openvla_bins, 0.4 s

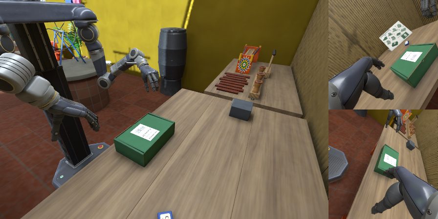R -296 73 523, -12 89 43, 69 -24 69, 96, tips 15 -12 123, 21 106 124, 4 107 125, -12 107 121, -28 104 102. L -71 -111 859, 22 96 18, -50 -5 87, 83, tips 15 2 125, 24 -96 126, 6 -96 126, -10 -40 66, -22 -39 60. Base. Camera 1334, 1 -85 -53

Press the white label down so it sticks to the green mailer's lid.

128 128 128 128 128 128 255 128 128 128 128 128 128 128 128 128 128 128 128 128 128 128 128 128 128 128 128 128 255 128 130 127 128 124 128 128 125 128 128 128 128 128 128 128 128 128 128
